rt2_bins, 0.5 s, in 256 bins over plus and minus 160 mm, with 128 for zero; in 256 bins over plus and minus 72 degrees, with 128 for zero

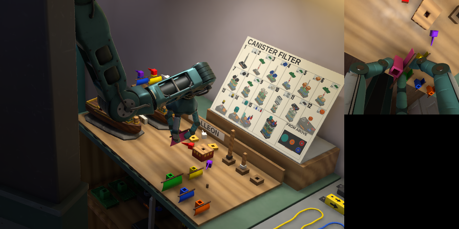R 414 -150 937, 0 -1 -100, -41 -91 1, 30, tips 0 -26 153, 19 11 152, -18 11 152. Base. Camera -795 -590 1705, 82 32 -48, 39 -92 6

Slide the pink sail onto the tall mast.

0 169 218 163 129 128 133 229 128 128 128 128 127 128 127 127 128 128 128 128
